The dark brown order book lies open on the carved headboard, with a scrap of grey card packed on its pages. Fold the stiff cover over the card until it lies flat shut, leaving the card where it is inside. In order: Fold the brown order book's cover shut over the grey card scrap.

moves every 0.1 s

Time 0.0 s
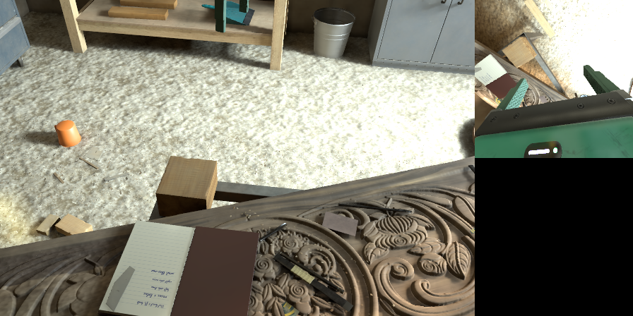C542 R500605480497600499542503591110e552526413

R500500500500500500460
R501498491501496501460
R503496478503490504460
R505495462505483506472
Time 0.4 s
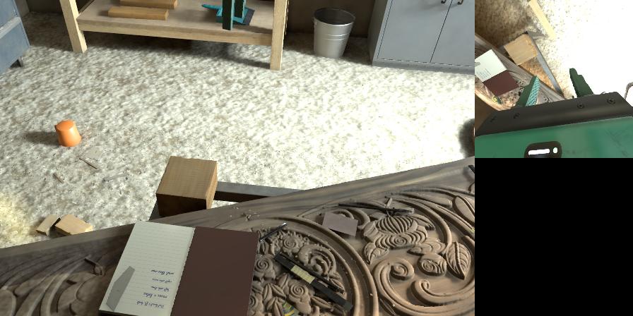C542 R501604474493600501533501594051e555528408

R506494453507479507500
R506492448508476508500
R506491447508475509500
R506492448507476508500
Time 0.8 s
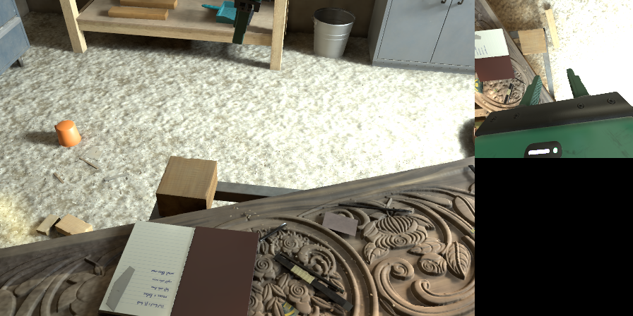C542 R503600452479597508499491600050e574535388

R506492447507477508500
R506491446507476508500
R506491445508475508500
R505491446508476508500
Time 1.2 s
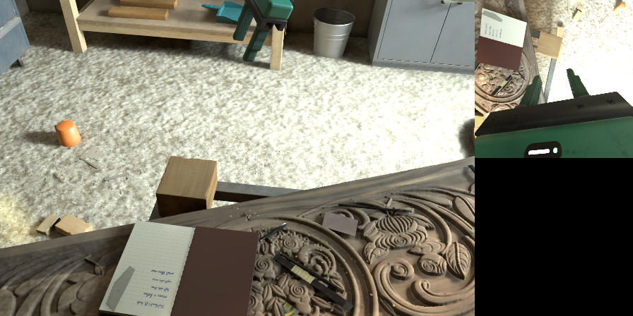C542 R506596429465593510466478591050e596539377

R506491445507476509500
R506491445507476509500e547504495
R506491444507476508500e544504500
R506491444507476508500e540502503
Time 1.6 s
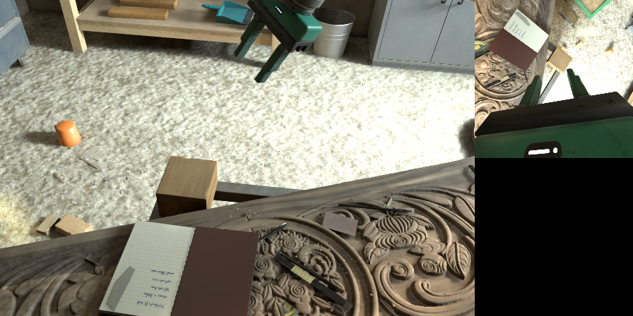C542 R508592406451587504441463571050e617541374

R506491445507476508500e536502505
R507491444508476508500e533503507
R507491444508476509500e528504510
R507491444507475509500e524504512
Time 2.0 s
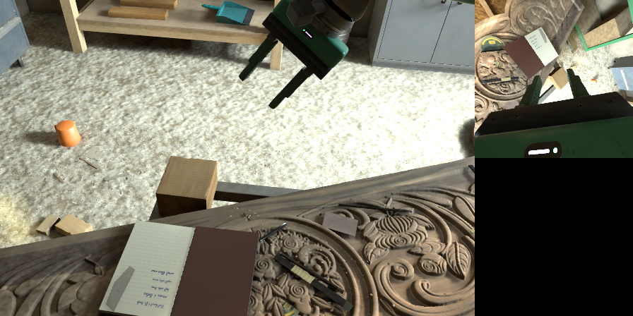C542 R510589385441581496427449546050e631542377

R507491444507475508500e518505514
R507491450506479507500e512506514
R506493460505483506500
R504496475503489504500
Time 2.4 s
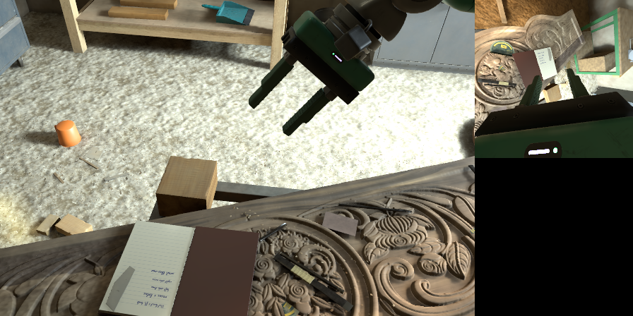C542 R513585362436575484423437514050e637544382

R501498490
hold
hold
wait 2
R500501500
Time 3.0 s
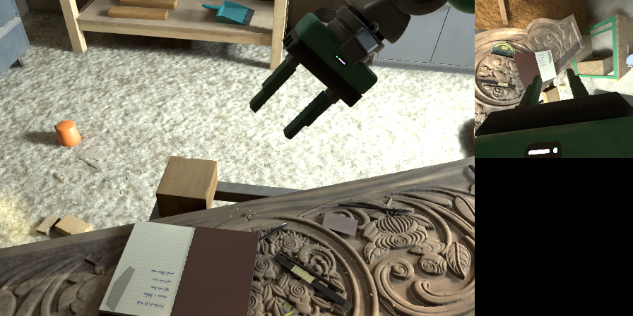C542 R513585361436575483423437512050e637544382

R500503500
R500506500e500506501
R500509500e500511501
R500512500e500515501
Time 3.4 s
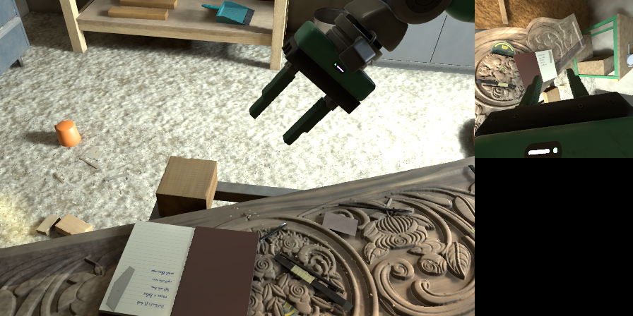C542 R513588361436575483423437513050e637546383

R500516500e500517500
R500520500e500520500
R500523500e500521500
R500525500e500521500
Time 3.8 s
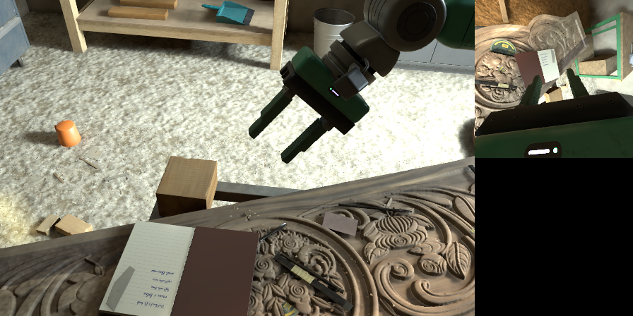C542 R513597361436575483423437513050e637555383

R500525500e500521500
R500523500e500521500
R500520500e500521500
R500521500e500521500
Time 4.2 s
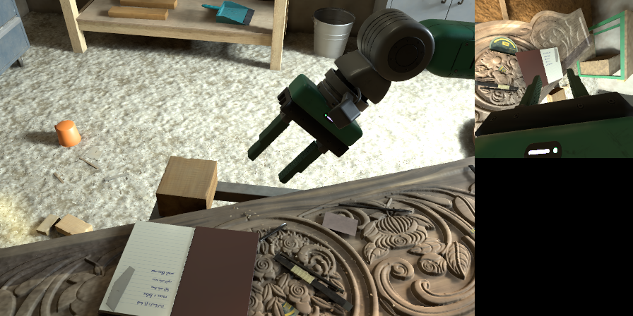C542 R513607361436575483423437513050e637564383

R500520500e500521500
R500520500e500521500
R500521500e500521500
R500521500e500521500
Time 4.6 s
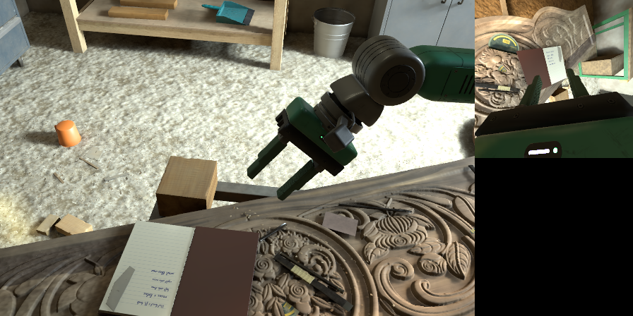C542 R513616361436575483423437513050e637573383

R500521500e500521500
R500521500e500521500
R500521500e500521500
R500521500e500521500
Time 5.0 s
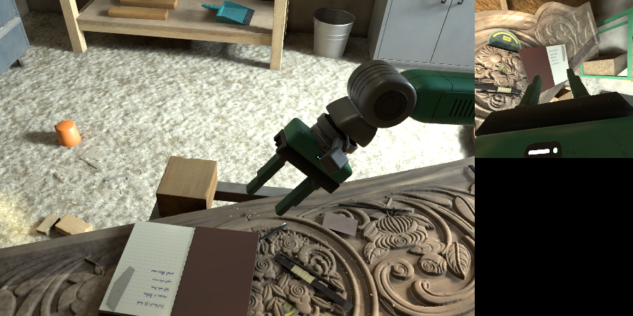C542 R513625361436575483423437513050e637582383

R500521500e500521500
R500520500e500521500
R500519500e500521500
R500522500e500521500
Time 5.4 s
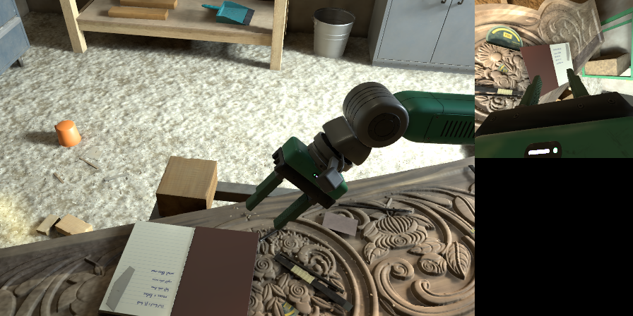C542 R513634361436575483423437513050e637591383

R500522500e500521500
R500522500e500521500
R500520500e500521500
R500521500e500521500
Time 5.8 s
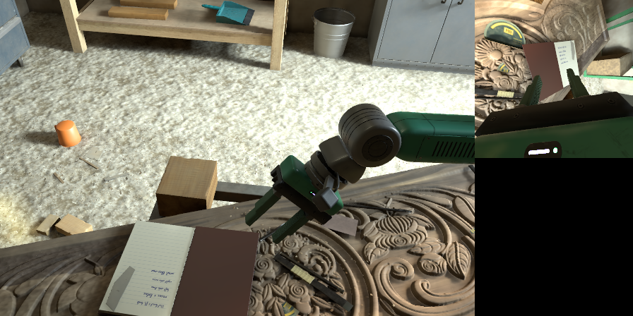C542 R513643361436575483423437513050e637600383

R500519500e500521500
R500519500e500521500
R500522500e500521500
R500522500e500521500
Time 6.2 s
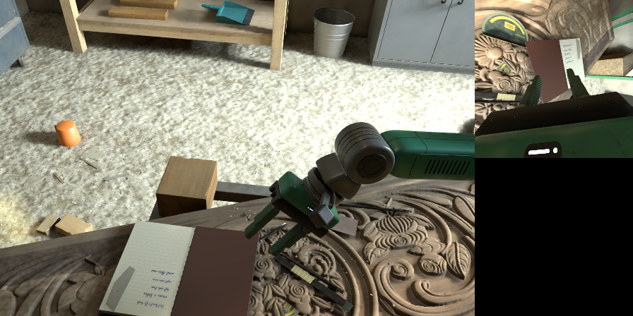C542 R513651361436575483423437513050e637609383

R500522500e500521500
R500520500e500521500
R500521500e500521500
R500520500e500521500
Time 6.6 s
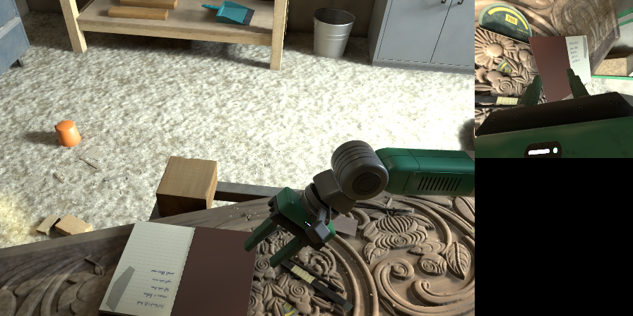C542 R513661361436575483423437513050e637618383

R500521500e500521500
R500521500e500521500
R500519500e500521500
R500515500e500520499
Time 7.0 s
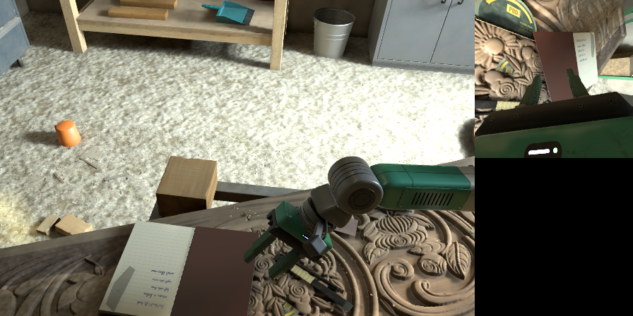C542 R513669361436575483423437513050e637627383

R500511500e500516499
R500508500e500510499
R500504500
hold
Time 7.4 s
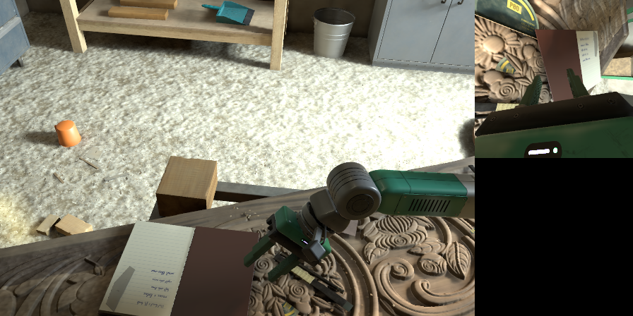C542 R513672361436575483423437513050e637631383

hold
hold
R494511502500499500500
R488521503
R486522504
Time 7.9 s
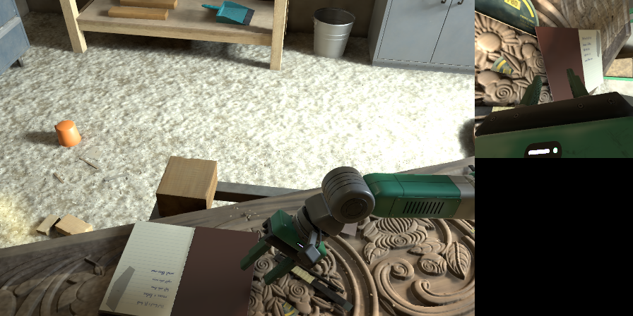C542 R511676362436575482423437512050e634633384

R488517502
R489509501
R489502502499500500500e489504504
R493495502497502498500e491501500
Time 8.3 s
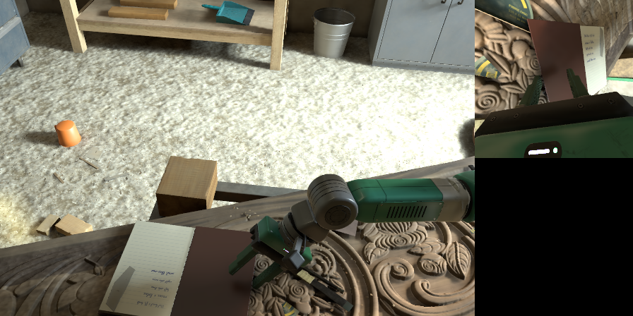C542 R506681363436575482423437512050e629634385

R498491503495505495500e494497493
R498486504493506494500
R496483506491505494500
R494480508489505495500
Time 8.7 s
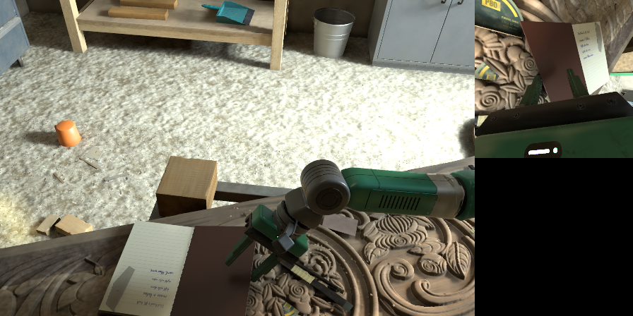C542 R505675364441578479420445524050e626633382

R493479509488505495500
R491479509488506494500
R488479510487506494500
R486480511486507494500
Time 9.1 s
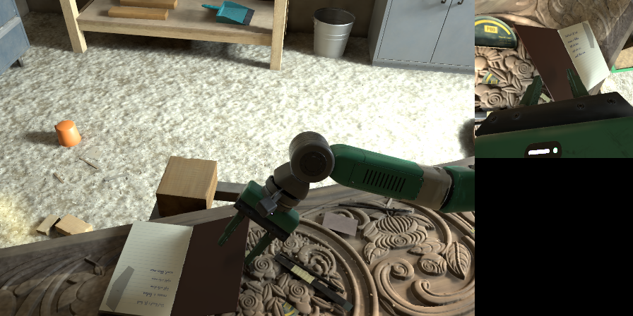C542 R501666368445578469418458540050e619630377

R485481513486508493500
R484483514487509492500
R481484516488510491500
R480488517489511490500
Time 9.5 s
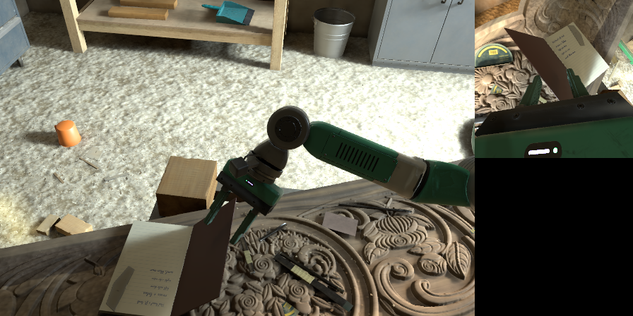C542 R494658374449577461421477557050e606625372

R479491518490512490500
R479495517491513490500
R479498517491513489500
R478502517490512489500
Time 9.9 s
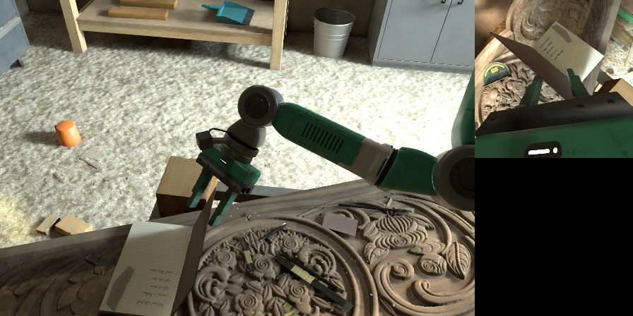C542 R485656382454578458431498573050e590617369

R477504516490512489500
R477506515490511488500
R476507513489510488500
R475508512490509488500
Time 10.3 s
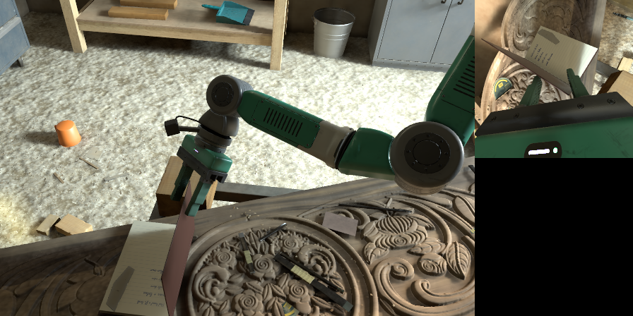C542 R475658388460579453445521581050e573610372

R475509509491508487500
R474510507491507487500
R474512506490508488500
R476515505490510489500
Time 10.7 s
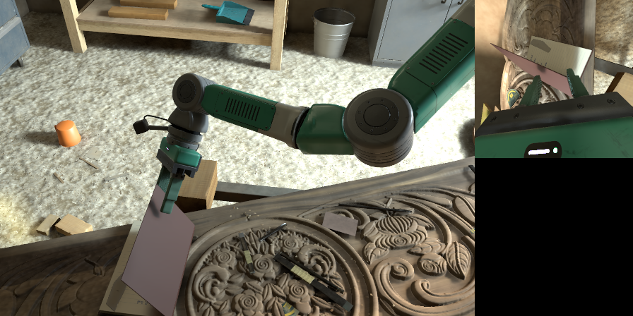C542 R465662391469578446459540582050e557603383

R478518503490511489500
R480518502490513490500
R482519502491514491500
R486519502492515492500
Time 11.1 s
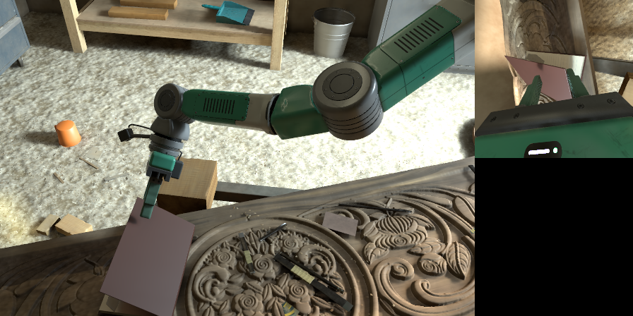C542 R455670393471574439483559579050e548599396

R488517503493517493500
R492515504494517494500
R494513505495516494500
R497510505497510496500
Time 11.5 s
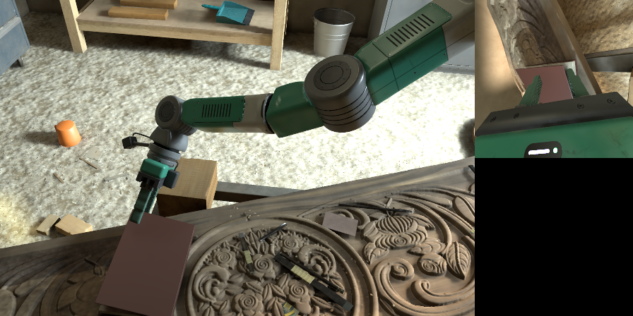C542 R451677395463571440508567574050e546600401

R499508505
R500506505
R501505505
R501502506
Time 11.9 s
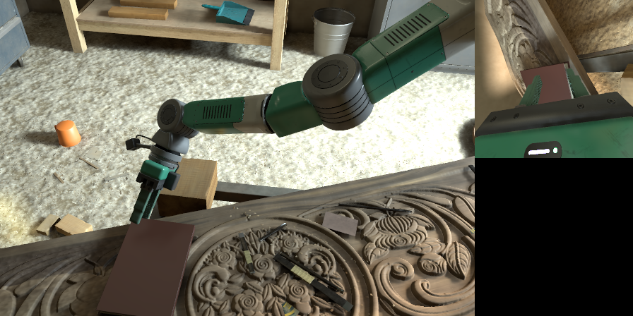C542 R451680397462571441511567573050e546601403

R502498509
R502491514
R502486515
R501489510
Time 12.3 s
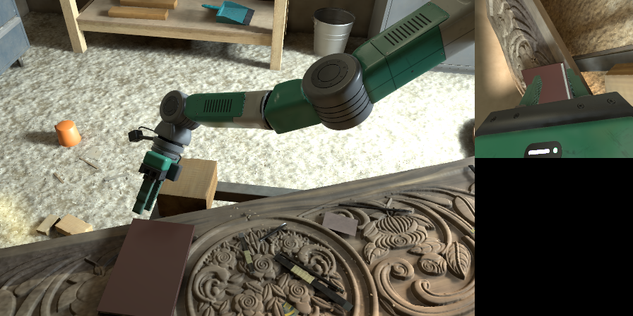C542 R452676402462571441511567573050e546600403

hold
hold
hold
R505485508502500499525
